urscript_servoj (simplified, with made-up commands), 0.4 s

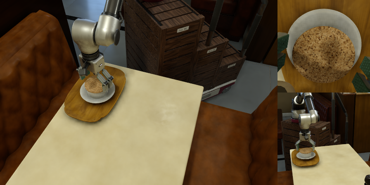R joints -49 58 65 0 57 19, 783 416 71, 0 -1 -100, 50 -87 1, 112. Camera 908 1075 764, -28 -59 -76, -90 43 0
servoj([-0.8568, 1.0103, 1.1408, -0.0074, 0.9964, 0.3381])
rq_move(1)

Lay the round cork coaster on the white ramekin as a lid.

servoj([-0.8591, 0.9192, 1.2081, -0.0073, 1.0200, 0.3402])
